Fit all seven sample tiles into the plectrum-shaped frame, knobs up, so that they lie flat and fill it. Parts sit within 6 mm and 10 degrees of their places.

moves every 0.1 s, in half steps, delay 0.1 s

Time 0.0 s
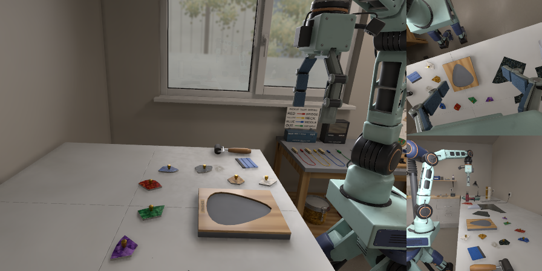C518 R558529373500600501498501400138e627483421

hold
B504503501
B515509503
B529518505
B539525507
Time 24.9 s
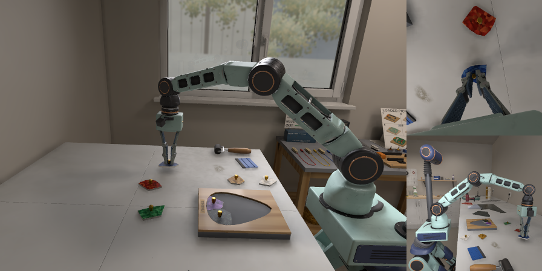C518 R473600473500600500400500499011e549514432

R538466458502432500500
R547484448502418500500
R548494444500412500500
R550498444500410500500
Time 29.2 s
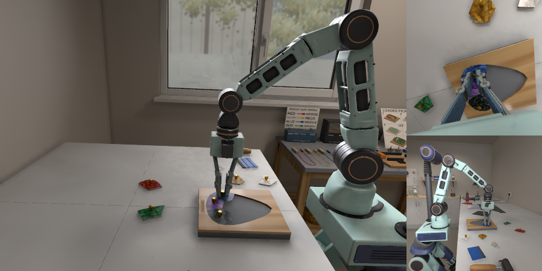C518 R522603420500600500600500498016e595484418

R500496500
R500490500
R500480502
R505464505500504500500
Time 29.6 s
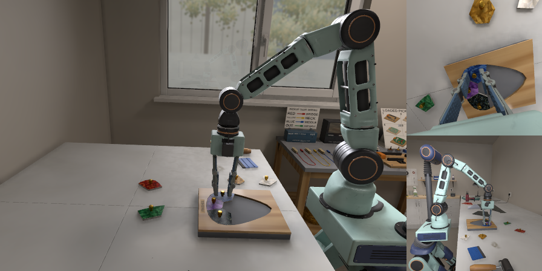C518 R522601420500600500600500498030e596484418

R511454508500506498500
R509468507
hold
R498500500500500500500e500500488
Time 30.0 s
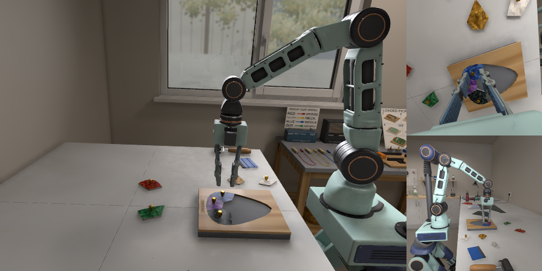C518 R523594421500600500600500495030e601482417

Re500500486
hold
hold
Re498500490
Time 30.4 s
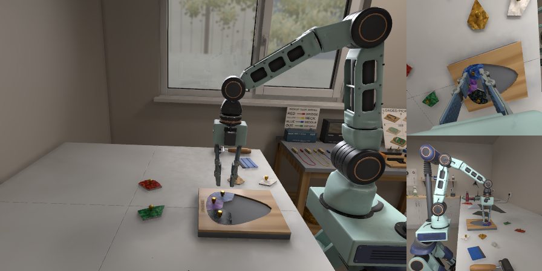C518 R523594421500600500600500495030e601482415

hold
Re498500488
hold
R514496510500506500512
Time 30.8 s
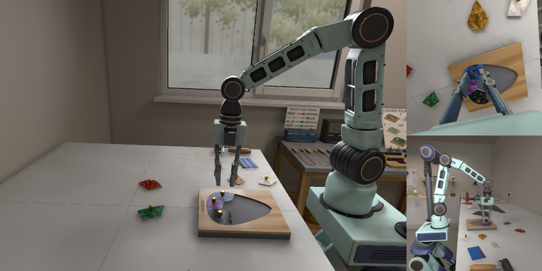C518 R523594421500600500600500495030e600482413

R542488538500522500500
R568486560500536500500
R584492574500544500500
R594500583500548500500e583500538
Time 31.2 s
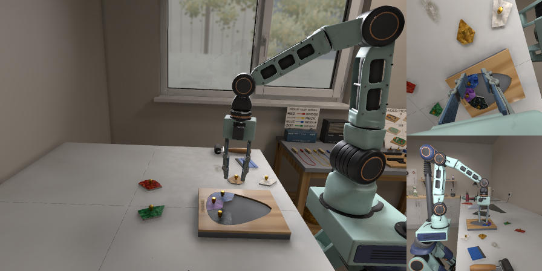C518 R534592431500600500597500476042e609481416

R596504586500550498500e581504538
R594508585502548498500
R589512581502546498500
R577512569502540498500
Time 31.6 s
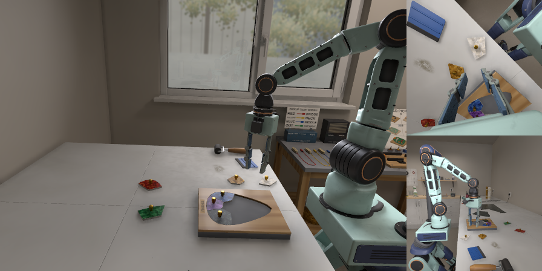C518 R554593449499600499582501443042e627482424

R556510550502530498500
R535506531502520498500
R514502514
R503500506
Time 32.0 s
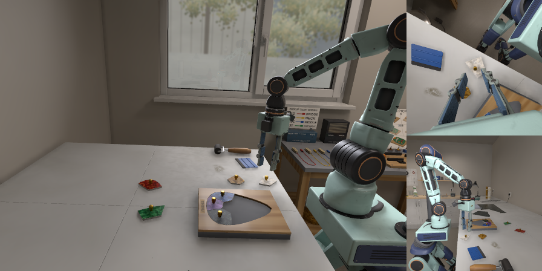C518 R565595459499600499569500427042e635483424

hold
hold
hold
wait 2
R502504498
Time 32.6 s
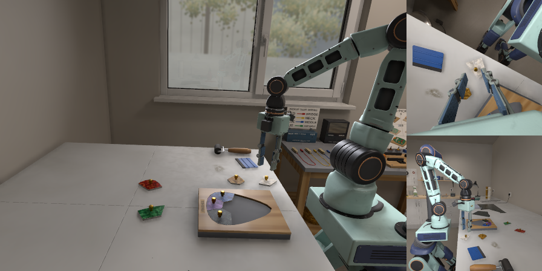C518 R565595459500600500569500427042e635483424

R502510498
R504524497
R505538495
R504544497
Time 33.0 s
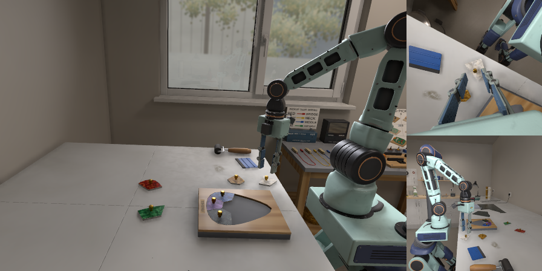C518 R566599458500600500569500427042e633483424

R500540500
R500530500e476498504
R500516500500500500460
R500508500500500500460
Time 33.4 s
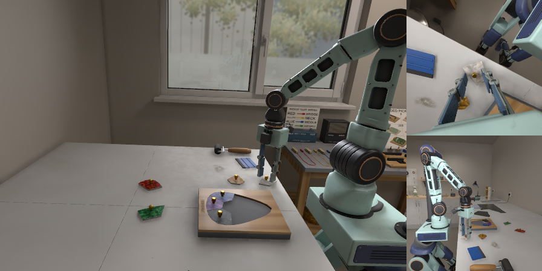C518 R566606458500600500569500428042e626482423

R500504500500500500460
R500502500
hold
hold
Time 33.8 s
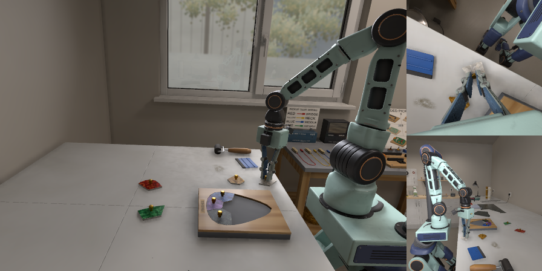C518 R566607458500600500569500428011e625482423

R500494500
R500484500
R500462498500504500500
R496444490500510500500
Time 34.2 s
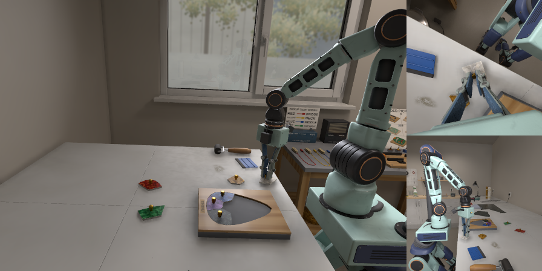C518 R566605458500600500569500427011e627482424

R486438474500526500500
R471446456500546498500
R456464436498566498500
R449486419496582501500
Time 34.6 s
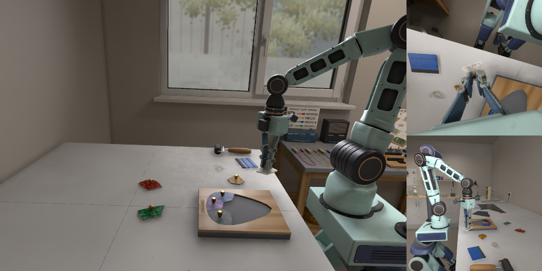C518 R562592451500600501547501412011e636484423

R446496413498590500500e467494497
R444500414498590500500e462494506
R442502414496590501500e456494505
R446502415496588501500e453494497
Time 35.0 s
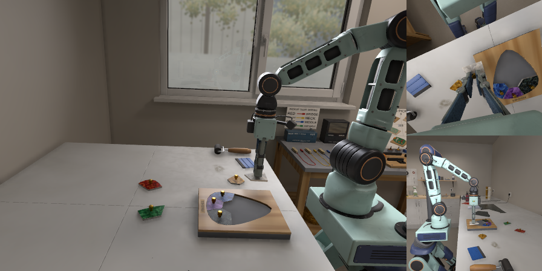C518 R550591433501600501482501402011e629482422

R452506422498580502500e452496489
R458514436498568502500e455498487
R471520458496546503500e464500489
R484524478498524500500e474500492
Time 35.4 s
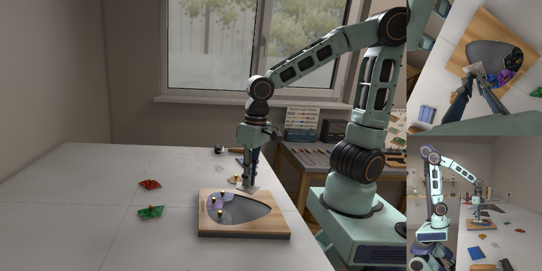C518 R540593417500600501432501426011e618481420

R495520493498510500500e485500496
R500512498e496500499
hold
hold
